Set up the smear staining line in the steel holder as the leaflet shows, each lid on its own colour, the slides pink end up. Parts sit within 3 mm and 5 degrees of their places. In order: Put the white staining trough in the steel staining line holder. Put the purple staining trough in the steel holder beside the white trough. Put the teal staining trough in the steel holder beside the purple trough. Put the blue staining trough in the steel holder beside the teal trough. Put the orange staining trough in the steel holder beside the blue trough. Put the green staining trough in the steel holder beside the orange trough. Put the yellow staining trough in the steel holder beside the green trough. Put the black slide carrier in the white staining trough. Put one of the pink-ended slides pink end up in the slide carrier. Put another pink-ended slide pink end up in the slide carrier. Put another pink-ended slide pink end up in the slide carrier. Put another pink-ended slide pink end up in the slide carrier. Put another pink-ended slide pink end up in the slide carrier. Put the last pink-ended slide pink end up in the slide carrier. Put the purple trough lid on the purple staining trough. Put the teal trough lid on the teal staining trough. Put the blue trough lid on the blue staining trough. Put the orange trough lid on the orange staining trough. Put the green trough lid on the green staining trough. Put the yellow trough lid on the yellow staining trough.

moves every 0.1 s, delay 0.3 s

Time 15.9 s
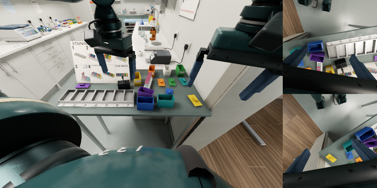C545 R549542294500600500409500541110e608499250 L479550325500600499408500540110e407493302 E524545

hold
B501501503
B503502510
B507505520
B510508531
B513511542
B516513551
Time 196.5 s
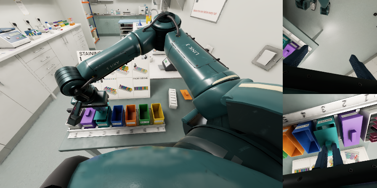C545 R455590316498595530400500493013e518518335 L410551249501600500418500443110e388498178 E466545

R499510501
R499512500
R500512500
R500511500
R500506500
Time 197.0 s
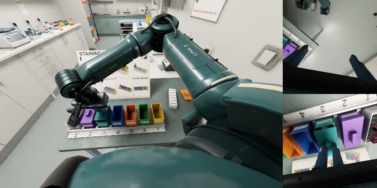C545 R455592316499595531400501494013e517519335 L410551249501600500418500443110e388498178 E466545

hold
R500501500
hold
R500501500500500500519
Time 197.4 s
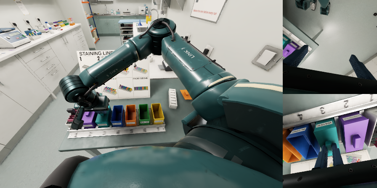C545 R454596316499595531400501494013e516521335 L410551249501600500418500443110e388498178 E466545

hold
hold
hold
R500498500
R500485500
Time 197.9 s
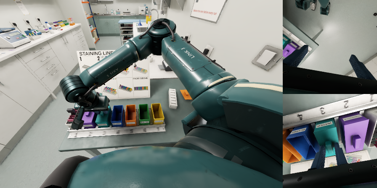C545 R454597316499595531400501494029e516521335 L410551249501600500418500443110e388498178 E466545

R503471501
R518467506499501500500
R535473512497502500500
R547487516496502500500
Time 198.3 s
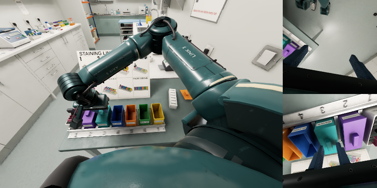C545 R455593316499595531400501494032e517520335 L410551249501600500418500443110e388498178 E466545

R553500518496502500500e561501510
R555507518496503500500e563505506
R554507518497503500500
R554507517497503500500
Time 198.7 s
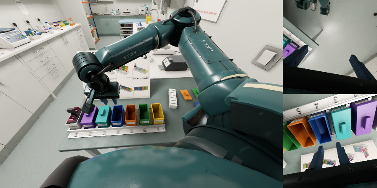C545 R469584321499596527400500496032e532516338 L410551249501600500418500443110e388498178 E466545

R555508516496503500500
R556508515496503500500
R556508514496503500500
R556507512497503500500
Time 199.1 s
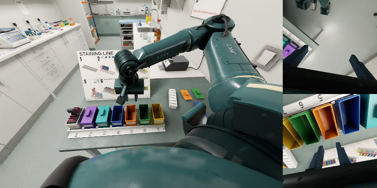C545 R492587328499598522400499500032e559520339 L410551249501600500418501443110e388498178 E466545

R557507510497503500500
R557507508496503500500
R557508506496503499500
R557508505497503499500
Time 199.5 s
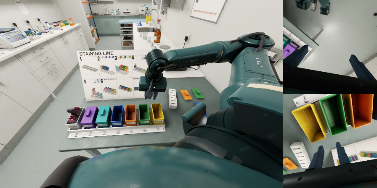C545 R516590333499599517400498504032e587529329 L410551249501600500418501443110e388498178 E466545

R557507504497503500500e535531444
R558507502496504500500e528532443
R558508500496503500500e521528444
R558508498497503499500e515522446
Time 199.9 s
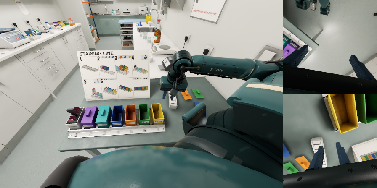C545 R539594335499599511400498508032e609541309 L410551249501600500418501443110e388498178 E466545

R559508498497503499500e509517451
R556507498497503499500e505512458
R554508498496503499500e505501464
R546509498497502499500e504492473
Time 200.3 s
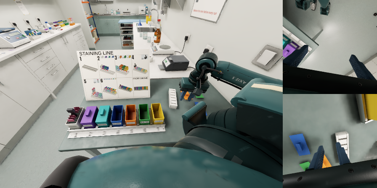C545 R563597334499600506401498513032e618553285 L410551249501600500418500443110e388498178 E466545

R538510499498502499500
R527511500499502499500
R517512500
R507508500
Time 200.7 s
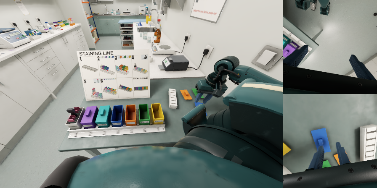C545 R584600333499600501401499516032e621554269 L410551249501600500418500443110e388498178 E466545

R502503500
hold
hold
R499507501499501500500
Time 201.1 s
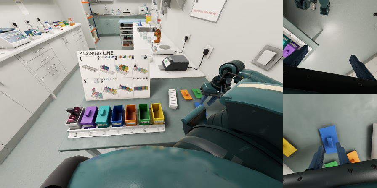C545 R590604333500600500402500518032e621553265 L410551249501600500418500443110e388498178 E466545

R499514501
R500519501e499503502
R500519501500501500500e499504501
R500517501e499503501
R500513500e500500500
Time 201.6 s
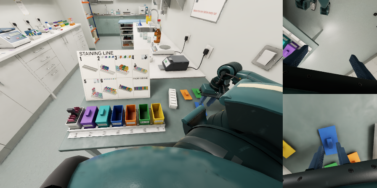C545 R590607333500600499402500518032e621553266 L410551249501600500418500443110e388498178 E466545

R500507500e500500500
R500502500e500500500
Re500500500
hold
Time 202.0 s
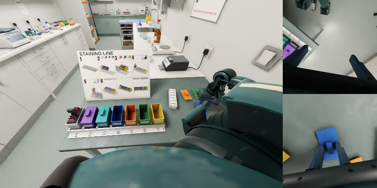C545 R590614333500600499402500519032e621554266 L410551249501600500418500443110e388498178 E466545

R500500500500500500477
hold
hold
hold
hold
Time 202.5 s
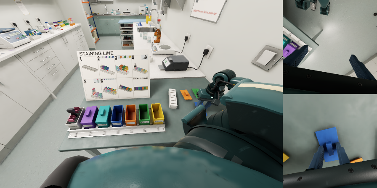C545 R590615333500600499402500519028e621554266 L410551249501600500418500443110e388498178 E466545

hold
R500498500
R500485500
R498471500e500499501
R488461498499499500500e501498505
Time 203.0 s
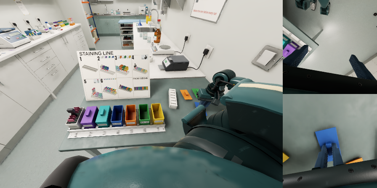C545 R590615333500600499402500519013e621554266 L410551249501600500418500443110e388498178 E466545

R476460496
R462470494500497500500e501487519
R451483492500497500500e500486526
R445491491499496500500
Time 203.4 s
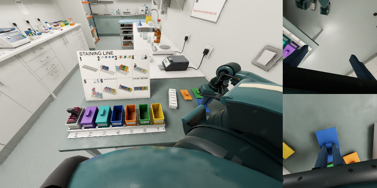C545 R588604333500600499402500519013e621554267 L410551249501600500418500443110e388498178 E466545

R443494491499496500500
R443495491500497501500
R443496491500497501500
R443495491500497501500
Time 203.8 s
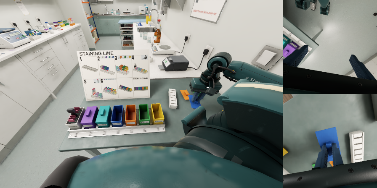C545 R570595330501600499401501515013e621549277 L410551250501600500418500443110e388498178 E466545

R444495491500496501500
R444495491500496501500
R444495491499497501500
R443495491499497500500e450481554
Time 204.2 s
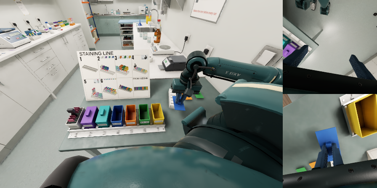C545 R546593327501600500401501510013e615543298 L410551249501600500418500443110e388498178 E466545

R443495492500497500500e444480549
R444494492501496500500e441479541
R443495491500496501500
R445495492500497501500
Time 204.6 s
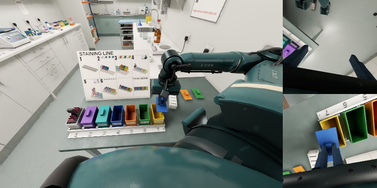C545 R523591323501600499400501505013e597536322 L410551249501600500418500443110e388498178 E466545

R444495492500497501500
R445496492500497501500
R448496492500497501500
R455499493500497501500
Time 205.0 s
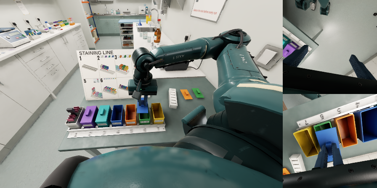C545 R500588320501600500400501500013e572528337 L410550249500600500418500443110e388498178 E466545

R462503494500497501500
R476508497
R487511499e486501500
R495508500
